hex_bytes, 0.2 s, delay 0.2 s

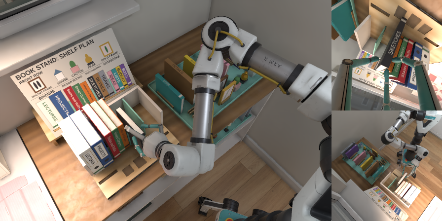R -111 793 394, -51 62 60, -78 -3 -63, 43, tips 0 -34 198, 21 12 200, -21 12 200. Base. Camera 1007, 0 85 52, 100 0 0

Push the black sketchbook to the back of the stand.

80080080080080080094B8008008008248207F87E38147FF800800800
